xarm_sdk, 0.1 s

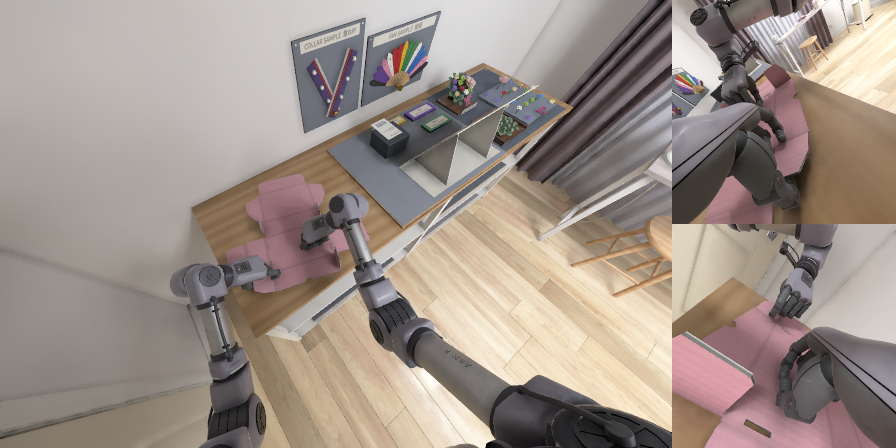R 543 -39 781, 2 22 -98, 2 98 22, 0, tips 16 41 106, 21 51 109, 5 44 68, -12 41 61, -27 38 55. L 475 129 783, 2 -11 -99, -20 97 -12, 23, tips 16 -20 108, 23 -73 110, 5 -43 74, -11 -40 66, -27 -38 59. Base. Camera 223 -21 1490, 47 -16 -87, -32 -95 0
right.set_servo_cartesian([543.0, -39.3, 780.6, 167.3, 0.9, 178.6])
right.set_gripper_position(0)
right.move_thumb(16.0, 41.2, 105.8)
right.move_index(21.2, 51.3, 108.9)
right.move_middle(5.0, 43.6, 68.1)
right.move_ring(-11.5, 41.3, 60.9)
right.move_little(-27.3, 38.5, 54.7)
left.set_servo_cartesian([474.9, 129.2, 782.7, -173.4, -0.4, -168.3])
left.set_gripper_position(207)
left.move_thumb(15.6, -19.7, 108.5)
left.move_index(23.2, -72.7, 109.7)
left.move_middle(5.0, -43.5, 74.0)
left.move_ring(-11.3, -40.3, 65.6)
left.move_little(-27.1, -38.1, 59.2)
base.move(0.0, 0.0, 0.0)

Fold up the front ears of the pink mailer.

right.set_servo_cartesian([538.6, -37.1, 766.0, 165.8, 0.1, 178.9])
right.move_thumb(15.7, 40.4, 106.7)
right.move_index(21.2, 49.4, 108.2)
right.move_middle(5.0, 43.5, 68.6)
right.move_ring(-11.4, 41.1, 61.1)
right.move_little(-27.1, 38.7, 55.4)
left.set_servo_cartesian([473.9, 117.0, 800.7, -174.0, -0.3, -168.3])
left.set_gripper_position(204)
left.move_thumb(15.6, -19.5, 108.5)
left.move_index(23.2, -72.2, 109.8)
left.move_middle(5.0, -43.5, 74.1)
left.move_ring(-11.4, -40.3, 64.9)
left.move_little(-27.2, -38.0, 59.3)
